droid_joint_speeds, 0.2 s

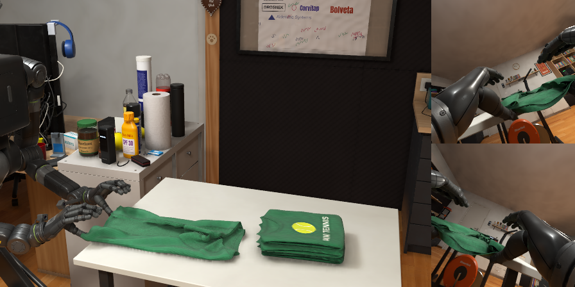R joints -10 11 -23 88 17 36 -5, 438 -86 840, 90 33 -29, 31 0 95, 89, tips 15 -5 125, 21 99 126, 4 99 126, -13 99 122, -28 98 105. L joints -11 -1 -14 87 -8 35 11, 440 56 839, 89 -35 -29, -31 0 -95, 89, tips 15 5 125, 21 -99 125, 4 -99 126, -13 -99 122, -28 -99 105. Torso joints 337. Base. Camera 1188 -1193 1531, -30 90 -32, 95 32 0

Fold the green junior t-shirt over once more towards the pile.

[0.01, 0.00, -0.01, -0.05, -0.01, 0.04, 0.01, 0.11, 0.000, -0.002, 0.000, 0.000, 0.001, 0.000, 0.000, -0.010, 0.000, 0.000, 0.006, 0.000, 0.000, 0.015, -0.003, 0.00, 0.00, 0.01, -0.05, 0.01, 0.06, 0.00, 0.12, -0.004, 0.002, 0.000, 0.000, 0.007, 0.000, 0.000, 0.009, 0.000, 0.000, -0.006, 0.000, 0.000, -0.013, -0.004, 0.000, 0.000, 0.000, 0.00]
